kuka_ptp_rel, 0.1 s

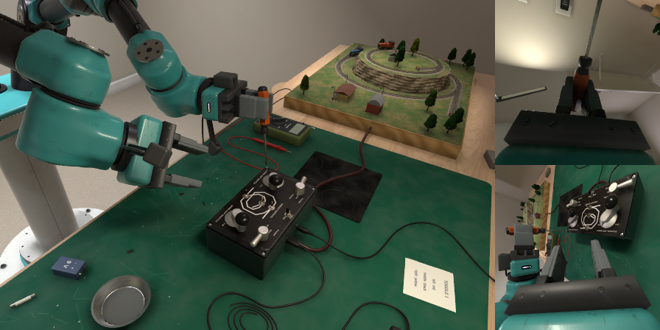R joints -1 63 37 37 47 156, 927 -160 149, 56 66 -50, 25 -71 -66, 44. L joints -20 71 43 46 -40 -56, 963 7 195, 99 15 5, -15 99 -8, 17. Camera 1196 -489 465, -37 71 -60, 87 49 4

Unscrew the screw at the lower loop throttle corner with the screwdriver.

R: PTP_REL {A1 0.00, A2 -0.04, A3 0.06, A4 0.02, A5 -0.02, A6 -0.03}
L: PTP_REL {A1 0.68, A2 -1.09, A3 3.04, A4 -8.64, A5 2.35, A6 6.74}
L: GRIP(0.0)
